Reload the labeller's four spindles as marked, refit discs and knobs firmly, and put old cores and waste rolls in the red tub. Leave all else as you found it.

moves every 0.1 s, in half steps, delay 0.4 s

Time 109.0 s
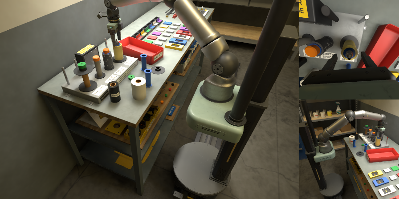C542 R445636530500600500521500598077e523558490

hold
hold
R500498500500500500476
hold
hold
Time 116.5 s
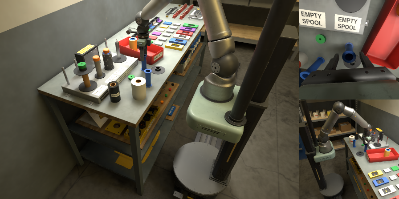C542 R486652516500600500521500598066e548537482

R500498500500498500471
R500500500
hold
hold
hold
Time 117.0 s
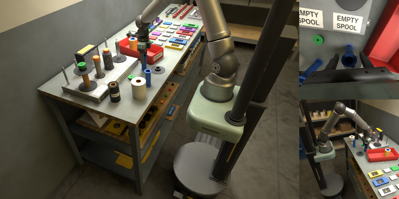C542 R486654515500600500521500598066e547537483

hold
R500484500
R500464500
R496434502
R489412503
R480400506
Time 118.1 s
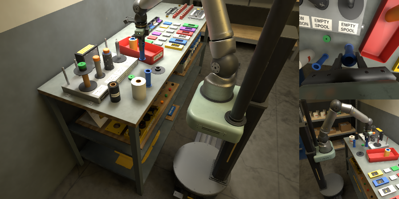C542 R482629517500600500520500598041e552532476

R415444529
R410456531
R412470529
R419482528
R440492520
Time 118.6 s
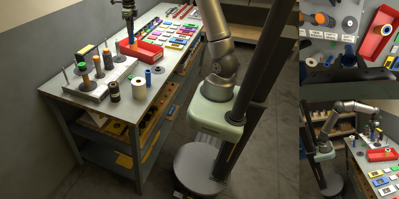C542 R463607523500600500520500598041e542538480

R462500514
hold
R494502503
hold
hold
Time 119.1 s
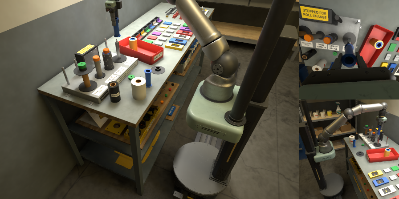C542 R445602529500600500520500598041e524555486

R500514500
R500528500500502500500
R500538500
R500542500
R500542500
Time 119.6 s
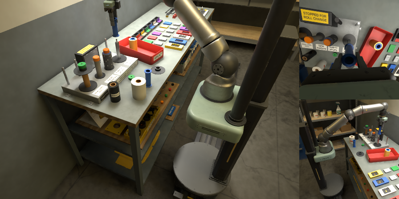C542 R445604530500600500520500598041e523555486

R500544500
R500556500e507504513
R500570500
R500578500
R500578500
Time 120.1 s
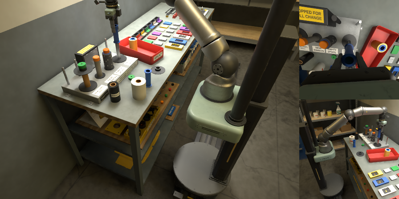C542 R445615530500600500521500598041e524555487

R500570500
R500558500
R499540499
R500524500
R500512500
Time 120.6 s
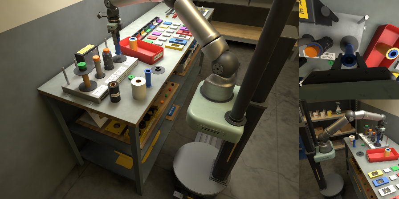C542 R445635530500600500521500598041e524558491

hold
hold
R500502500500500500518
hold
hold
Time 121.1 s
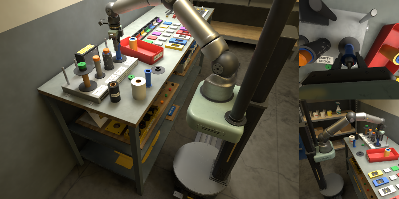C542 R444641530500600500521500598041e523560491

hold
R500490500
R500474500
R501448499
R503424500
R518422495
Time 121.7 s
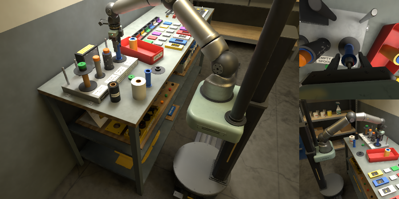C542 R444641530500600500521500598059e523560491

R542442487500502500500
R570470481
R591496476499502499500
R601518474497502500500
R601534474500504500500e573450475
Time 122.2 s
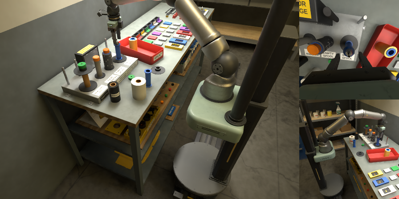C542 R447626529500600500521500598059e529551488

R598542474
R595550475499502499500
R591556476
R588562476500502500500
R583568476500502500500
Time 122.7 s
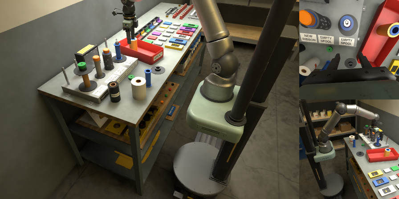C542 R473629522500600500524500597059e548536480

R577574479499504499500
R567578484
R552580486500502500500
R535568489
R518548495500502500500
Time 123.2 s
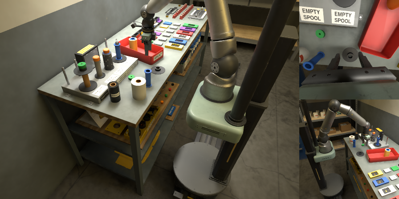C542 R497646515499600500526500597059e557531476

R506526500
R500510500
hold
hold
hold
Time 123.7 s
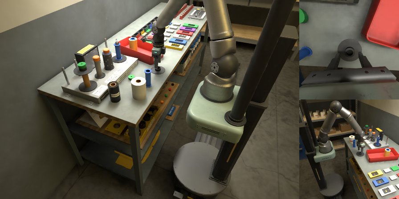C542 R508663513499600500528500596059e555534481

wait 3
R501514501500502500500
R501526501
R501528501
R501522501501500499500
R500512500
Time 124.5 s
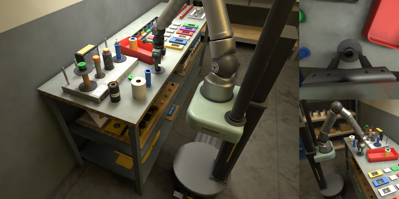C542 R508664513499600500528500596059e554535482

R499504499
hold
R500500500500500500468
hold
hold
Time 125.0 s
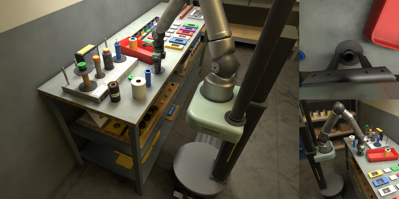C542 R508670513500600500529500596059e551537484

hold
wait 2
R500484500
R499464501
R496436502
R490414502
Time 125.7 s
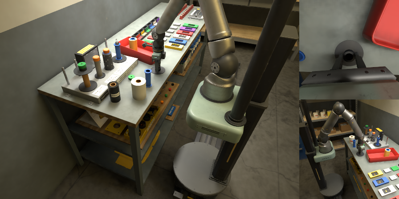C542 R508670513500600500529500596036e551537484

R483404503
R473402508e526478467
R459406511
R448412514
R435424516
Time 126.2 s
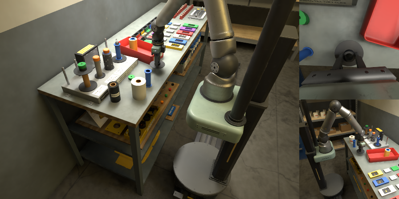C542 R506651514500600501529499596036e558530475

R426434521
R417446524
R409458524
R402472526
R400482527
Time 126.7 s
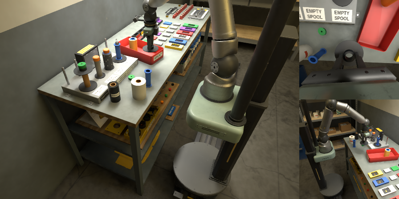C542 R492630517500600500529500596036e557529473

R400490527
R402498526
R407506525
R419508522
R442508514
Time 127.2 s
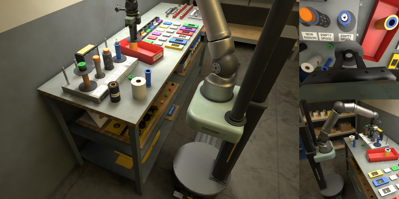C542 R464620525501600500529500596036e541540483

R466506509
R486502506
hold
hold
R500498500
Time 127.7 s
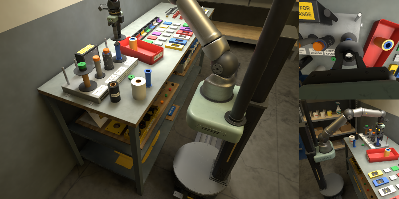C542 R446622530501600500529500596036e525555488

R500502500
R500514497
R500528497
R499534499
R500534500
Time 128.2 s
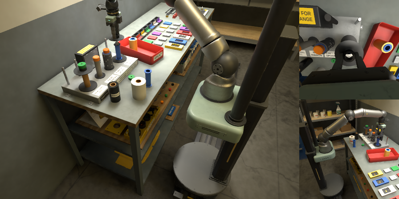C542 R444622530500600500529500596036e524556488

R500530500
R500524500
R500512500
hold
hold
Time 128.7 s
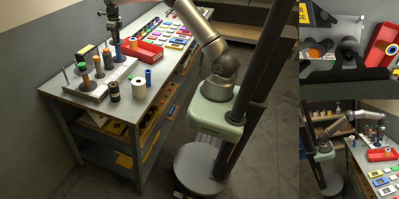C542 R444631530500600500529500596036e524557489

R500500500499498501518
hold
R500500500500500500500
hold
R500492500e503502506
R500478500
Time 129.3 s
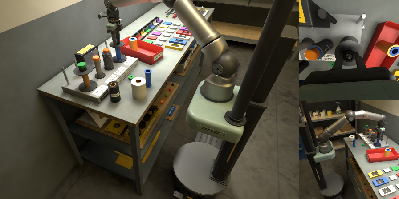C542 R444632530499600500528500596054e524557490

R504458493500500500504
R511440480
R521444460500498500500
R535466437
R543494422500498500500
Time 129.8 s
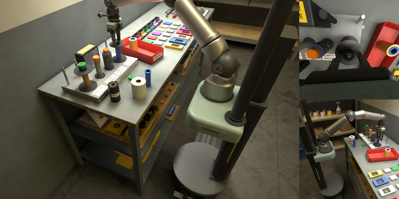C542 R445627529500600500528500596059e525556489

R547520418500496500500
R546544419
R543558425499498499500
R539568432499498499500
R534578441500496500500
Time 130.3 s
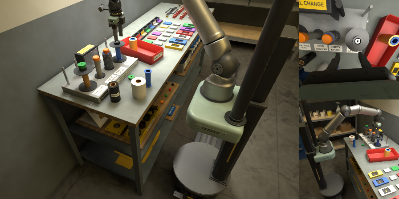C542 R454621512500600500526500597058e536541479

R528586450
R523592458499498499500
R516592468499498499500e475520518
R511588480500498500500
R507572490
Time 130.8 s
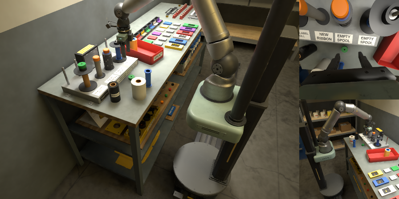C542 R464639495500600500524500597058e539536473

R501548496500496500500
R500524500
hold
hold
hold
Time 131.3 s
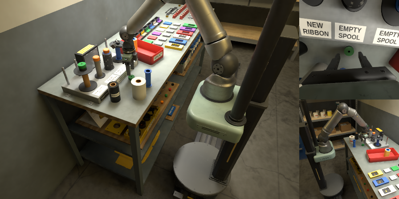C542 R467661489500600500522500598058e532542477

R500500500
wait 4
R501516499
R503530500
R501532501
R501526499
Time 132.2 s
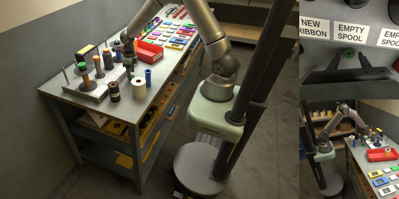C542 R467664489500600500521500598058e532543478

R501516499
hold
hold
R500500500500500500468
hold
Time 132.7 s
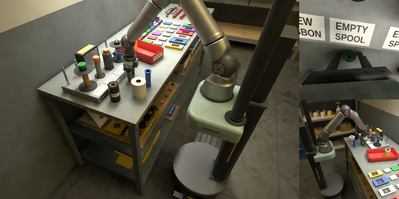C542 R467670489500600500521500598058e528546479

hold
hold
hold
hold
R500486500500496500500
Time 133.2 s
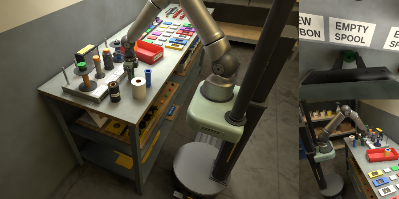C542 R467670489500600500521500598036e528546479

R499466501499488501500
R497440503499478501500
R497418506500472500500
R495406511500468500500
R492404517500468500500
R487406526500468500500
R481408532500468500500
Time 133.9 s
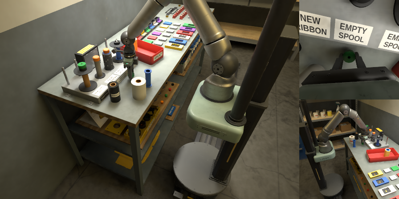C542 R467661489500600500509500600036e535541478

R474416545500468500500
R468426555500468500500
R462440566501468499500
R457452575501468499500e477540545
R454472581500468500500
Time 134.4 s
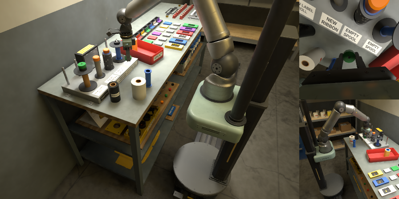C542 R463634496499600500478500598036e543536477

R454488586500468500500
R456500579501468501500
R461508568501468501500
R472510548501468501500
R482508527500470500500
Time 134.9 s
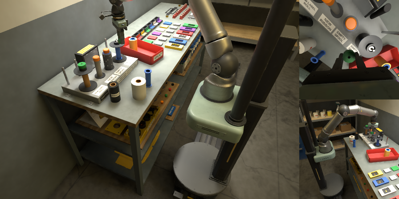C542 R452621516500600499449501586036e535548489

R493504513500482500500
hold
hold
hold
R499506499500498500500
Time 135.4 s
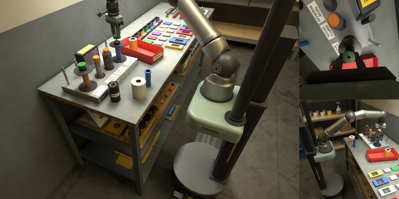C542 R445623530500600499426501567036e528559495

R500512497
R500518497
R500518500
R500518500
R500512500
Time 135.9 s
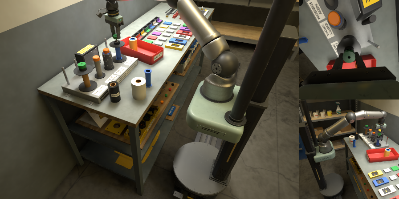C542 R444625530500600500425500567036e528559495

hold
hold
R500504497500542500500
R500504497500584500500
R499504499500600500500
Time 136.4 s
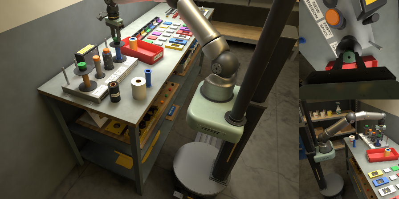C542 R445627530500600500425500567036e528560496

R499504499500602500500
R499504499500600500500
R499502499500600500500
R499502499500602500500e494494489
R500502500500602500500
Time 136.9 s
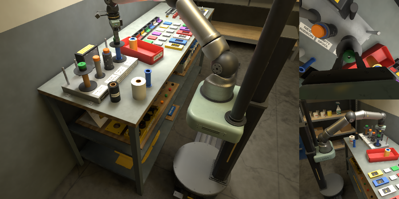C542 R445627530500600500485500599036e526558492

R500502500500598500500
R500502500500598500500
R500502500500600500500
R500502500500600500500
R500502500500600500500
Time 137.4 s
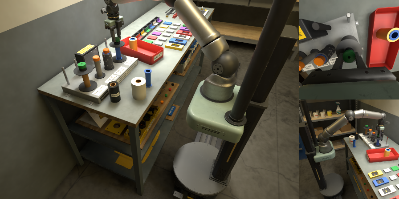C542 R445627530500600500572500569036e524556488

R500502500500600500500
R500502500500600500500
R500502500500600500500
R501502501500600500500e494500489
R501500501500600500500
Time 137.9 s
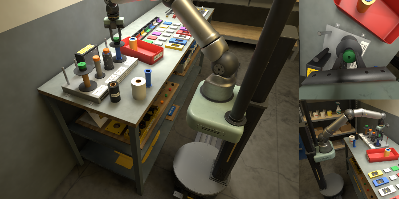C542 R444628530500600500596500472036e521555483

R501500501500600500500
R501500499500598500500
R501500499500598500500
R501500499500592500500
R501500499500558500500
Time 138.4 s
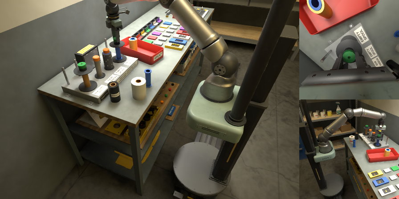C542 R444628530500600500533500406036e518555479

R501500499500520500500
hold
hold
R500500500500500500500
hold
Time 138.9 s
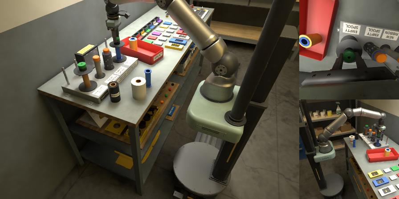C542 R444628530500600500479500402036e516555476

hold
hold
R500500500500500500513
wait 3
R500500500500482500500
R501500499500442500500
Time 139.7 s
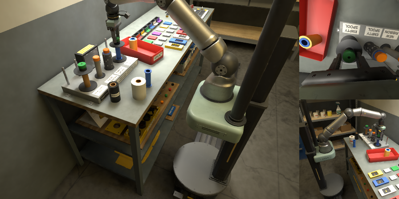C542 R444628530500600500479500402049e515555476

R501500499500410500500
R501500499500398500500
R500500500500398500500
R500500500500398500500
R500500500500398500500
R500500500500398500500
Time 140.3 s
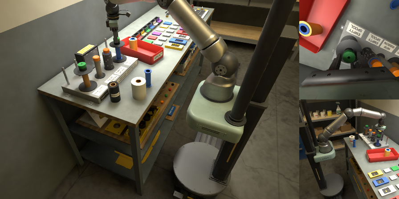C542 R444628530500600500527500404049e517555478

R500500500500398500500
R500500500500398500500
R500500500500396500500e513504524
R500500500500396500500
R501500501500398500500
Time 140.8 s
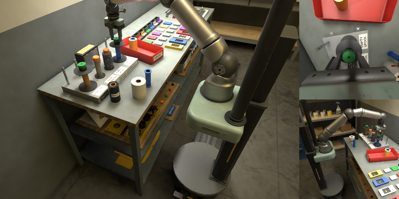C542 R444628530500600500595500469049e520555482

R500500500500398500500
R500500500500398500500
R500500500500398500500
R499500499500398500500
R500500500500398500500
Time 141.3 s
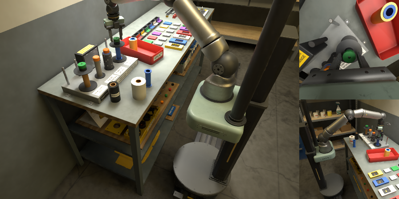C542 R444628530500600500572500570049e524556487

R500500500500398500500
R500500500500398500500
R500502500500396500500e511512521
R501500501500396500500
R500500500500398500500
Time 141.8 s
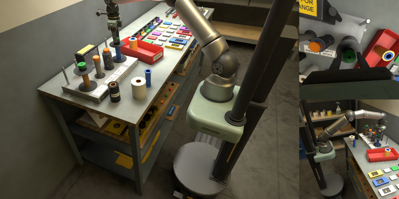C542 R444627530500600500492500600049e526557491

R499500499501398501500
R500500500501398501500
R501500501500398500500
R500502500500396500500
R500502500500398500500e508516521
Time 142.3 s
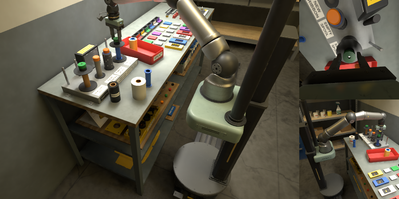C542 R444628529500600500413500549049e528560496

R500498500500414500500
R499500501500454500500
hold
hold
R500500500500500500477
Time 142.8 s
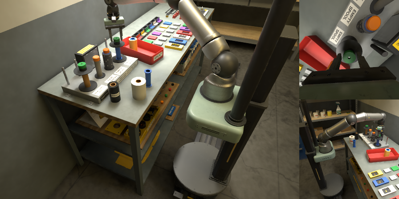C542 R444628530500600500413500450049e530563501

hold
hold
hold
R500500500500516500500
R500500500500556500500
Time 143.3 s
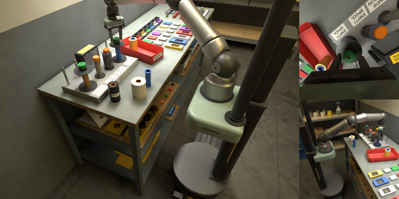C542 R444628530500600500417500445036e530564501

R500500500500590500500
R500500500500602500500
R500500500500602500500
R500500500500602500500
R500500500500604500500e494492489
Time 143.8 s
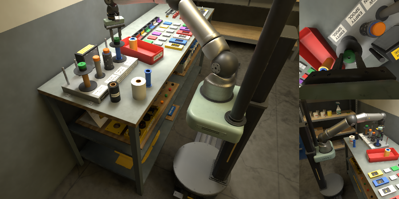C542 R444628530500600500404500471036e529562499

R500500500500604500500
R500500500500602500500
R500500500500602500500
R501500499500604500500
R501500499500604500500
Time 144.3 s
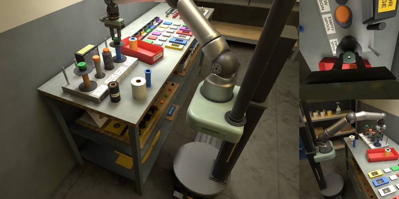C542 R444628530500600500423500563036e528559495

R501500499500602500500
R501500499500602500500
R501500499500602500500
R501500499500602500500e494496489
R501500499500602500500
